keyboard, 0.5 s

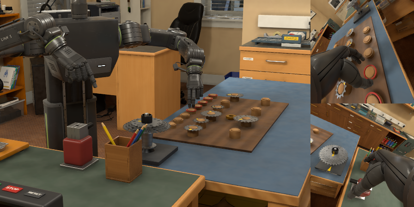R -215 309 1394, 17 96 24, 80 0 -60, 61, tips 12 -11 103, 12 89 104, 5 37 62, -8 34 55, -18 33 50. L 141 507 1890, 0 100 0, 4 0 100, 52, tips 13 -7 104, 20 -72 105, 5 -72 105, -8 -34 55, -18 -33 50. Base. Camera 557, 0 26 97, 100 1 0

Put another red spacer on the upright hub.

R> x1 L> f22
